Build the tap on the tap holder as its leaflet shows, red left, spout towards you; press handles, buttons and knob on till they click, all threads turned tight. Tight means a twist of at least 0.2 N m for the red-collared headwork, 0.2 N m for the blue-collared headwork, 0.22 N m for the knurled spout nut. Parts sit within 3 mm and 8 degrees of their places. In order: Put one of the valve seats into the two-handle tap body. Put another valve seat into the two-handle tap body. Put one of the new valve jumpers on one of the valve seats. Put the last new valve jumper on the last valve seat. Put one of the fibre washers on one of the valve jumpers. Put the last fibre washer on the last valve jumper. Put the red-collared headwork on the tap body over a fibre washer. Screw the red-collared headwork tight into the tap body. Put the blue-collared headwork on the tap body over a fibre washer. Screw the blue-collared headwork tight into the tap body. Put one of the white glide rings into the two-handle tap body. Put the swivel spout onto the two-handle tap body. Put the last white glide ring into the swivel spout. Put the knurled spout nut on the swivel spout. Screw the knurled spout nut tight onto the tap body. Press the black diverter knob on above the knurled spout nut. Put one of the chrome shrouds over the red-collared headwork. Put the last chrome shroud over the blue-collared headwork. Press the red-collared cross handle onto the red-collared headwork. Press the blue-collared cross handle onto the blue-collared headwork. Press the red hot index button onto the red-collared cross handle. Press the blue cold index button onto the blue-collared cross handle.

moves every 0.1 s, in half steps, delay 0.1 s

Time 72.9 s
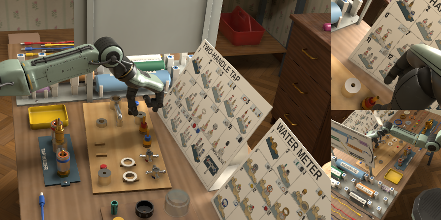C533 R501708564504600502592495539027t519525649i520589650m507553590r487549580e396657509

Rt500499500i500498500
R500506500t500504499i500495499m500500498r500500498
R500520500t500499500i499500500m500500499r500500499
R500534500t500499500m501500500
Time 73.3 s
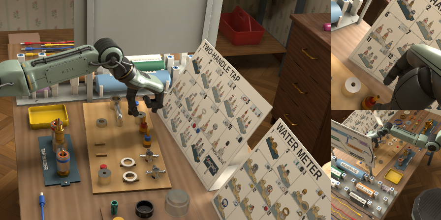C533 R501709564504600502592495539024t519526648i520586650m507553589r487549579e396657509

R500542500t500504500i500495500m501500500
R500544500t501512499i502488498m500500496r500500497
R500540500501500498500t500501500i500499500m500500501r500500501
R500532500t500501500i500499500r500500501
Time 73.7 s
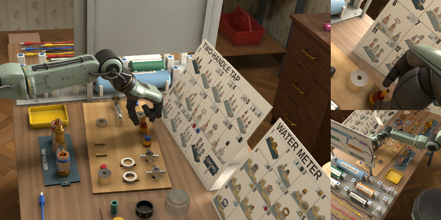C533 R501718564504600502592495539015t520532648i521579649m508552587r487549578e396657509

R498522499t499496501i499504501m500500503
R498514499t500502500i500497500
Rt500504500i500496500
Rt500505500
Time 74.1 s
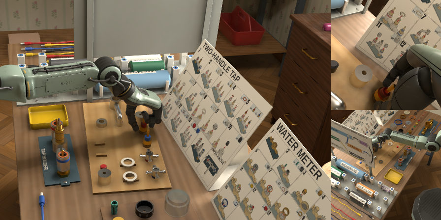C533 R501723564505600502592495539017t519531648i520580650m508552589r487549579e396657509

Rt500504500i500496500
Rt500503500i500496500
Rt500504500i500496500
Rt500501500i500499500
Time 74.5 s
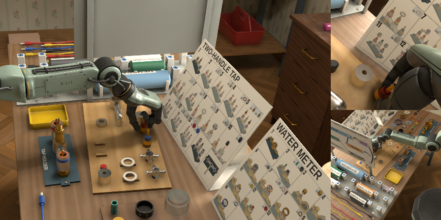C533 R501723564505600502592495539011t519534649i521577650m508552589r487549579e396657509

Rt501506498i501494498m500500499r500500499
Rt501511497i502489497m500499496r500500496
Rt501515496i502486496
Rm500500496r500500496
R500494500i502486496m500500496r500500497
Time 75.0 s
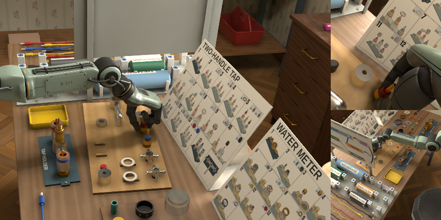C533 R501723564505600502592495539009t520535648i521575650m508552586r487549576e396657509

R500480500t501514496m500500496r500500497
R494466498500498500500m500500496r500501497
R475454492500494500500m500500496r500501497
R452450485500490500500
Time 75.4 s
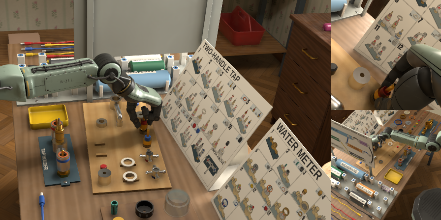C533 R500718563505600502591494540009t520536648i521575650m508552581r487549572e393659507

R429454477500486500500m500500496r500501497
R416460474499482502500
R410468472499482502500
R410474472499480502500m500502499r500501498
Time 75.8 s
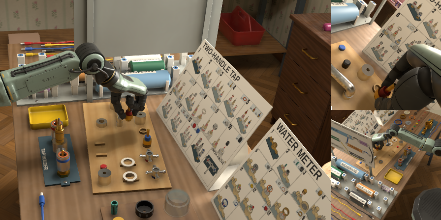C533 R484708559506600503586494550009t520536648i521575650m508552577r487551569e378666500

R407478473501480503500
R406478472501480503500
R406482470498480504500
R408484471498480504500
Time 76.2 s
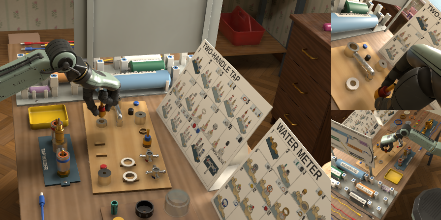C533 R463702552505600504578493563010t520536648i521575650m509554576r487551567e362670492

R409488474499482502500
R417490475499484502500
R430494480498488504500
R444500484500490504500
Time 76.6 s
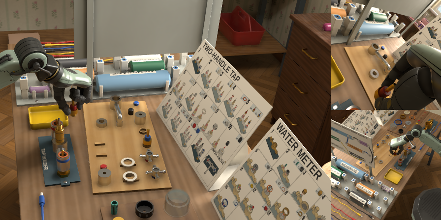C533 R444699546505600504569494572010t520536648i521575650m509554576r487551567e348671486

R461504489501492503500
R477506493
R491504496
hold
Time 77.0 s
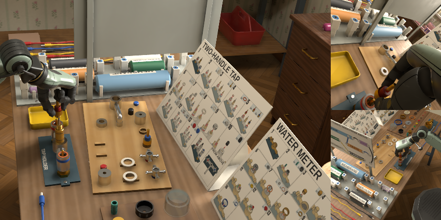C533 R437700544504600504566494575010t520536648i521575650m509554576r487551567e343671483

R500500500
hold
hold
R500500500
R500504500
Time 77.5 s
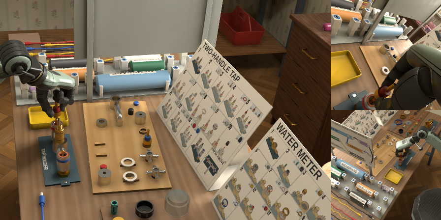C533 R436700544503600504566495575010t520536648i521575650m509554576r487551567e343671483

R500508500
R498510499
R498510499
R500510500
